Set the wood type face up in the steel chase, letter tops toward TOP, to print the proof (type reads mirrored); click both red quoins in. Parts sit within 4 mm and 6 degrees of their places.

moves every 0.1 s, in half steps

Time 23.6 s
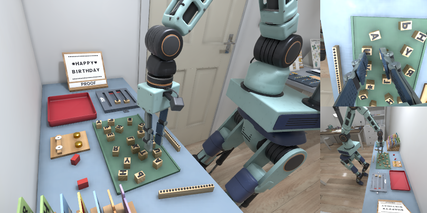C529 R506589354500600501430500428030e556452381

R515512463
R506506485
R501502496498500501500
hold
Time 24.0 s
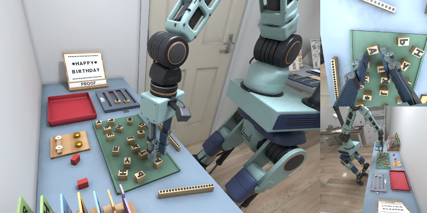C529 R508590349500600500432500427030e556453379

hold
hold
R501506502
R501512502
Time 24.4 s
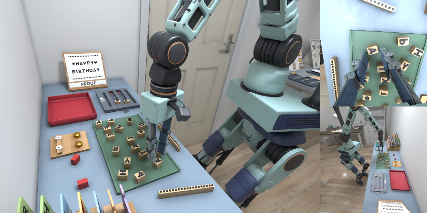C529 R508590349500600500432500427030e556454379

R501518502
R501522502
R500520500
R500514500
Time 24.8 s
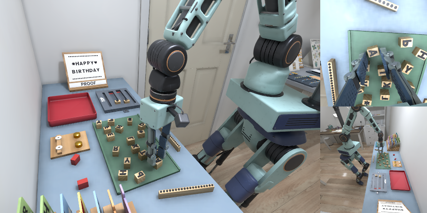C529 R508595350500600500432500427030e553456378

R500508500
hold
hold
hold
R500500500500500500483
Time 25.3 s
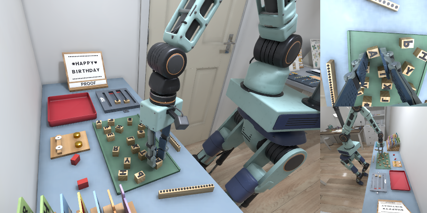C529 R508596350500600500432500427030e553456377

hold
hold
hold
hold
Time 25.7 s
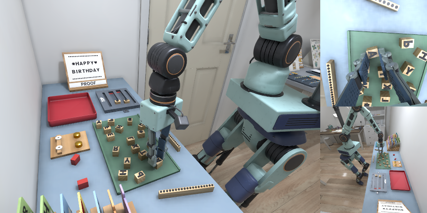C529 R508596350500600500432500427023e553456377

hold
R500496500
R500490500
R500476500
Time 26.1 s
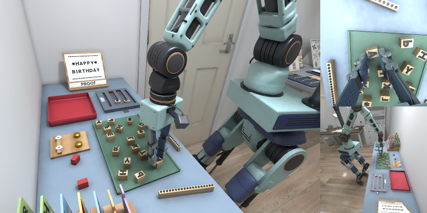C529 R508596350500600500432500427023e553456378

R499460504
R492452520
R482460542500504500500
R470474569498508501500
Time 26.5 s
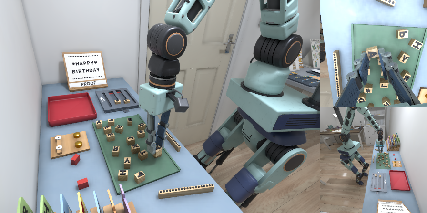C529 R507587353500600500431500427023e557451383

R459488598499510503500
R452498617499510503500e487496549
R451500619499512503500e482500548
R449500620499512503500e479502551
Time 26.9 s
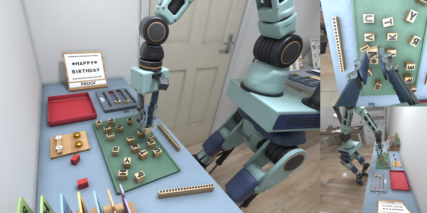C529 R497585378498600498425498434023e555449394

R448500623499512503500e477506552
R448502623499512503500e476510554
R450502622499512503500e476514554
R448500623499512504500e476516554
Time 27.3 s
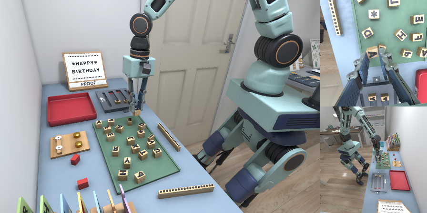C529 R486585405497600497420496441023e549452406

R450500622499512504500e476520554
R450500622499512504500e474524555
R450502618499512504500e473528553
R452508611499512504500e473532551
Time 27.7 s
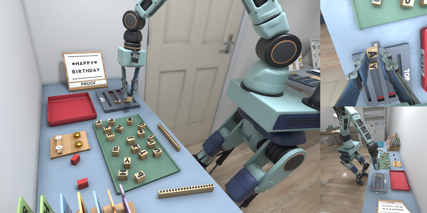C529 R475585432494600496415493448023e543457419

R461518593499510503500
R473520566501506502500
R485516537
R494508515
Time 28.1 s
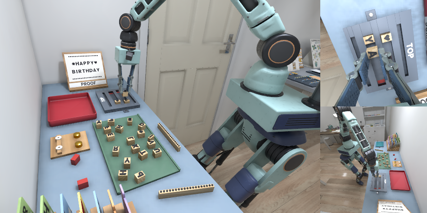C529 R469589447493600495412492453023e538464427

R499504504501502502500
hold
hold
hold
hold
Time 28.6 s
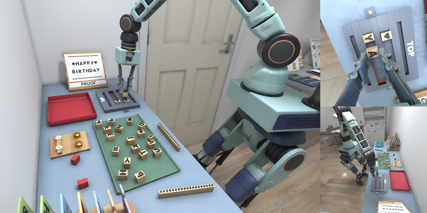C529 R469589448492600496412491453023e538464427

R501504496
R504510492
R504518494
R503520497
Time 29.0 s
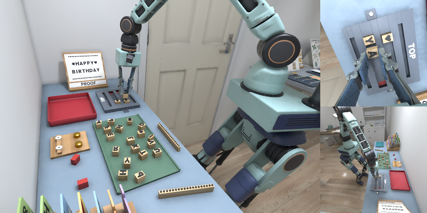C529 R470591447492600496412491453023e538465427

R499516498
R500512500
R502508499
R504504501
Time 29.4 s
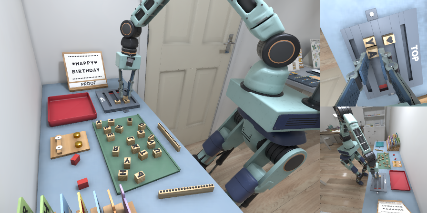C529 R470594447492600496412491453023e537466427

R502504499503500497500
R499506498504500492500
R501508496505500490500
R499510496506500492500
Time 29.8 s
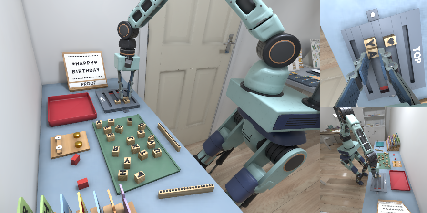C529 R470595446497600498412496453023e534468425

R499508496504500494500
R499508498
hold
hold
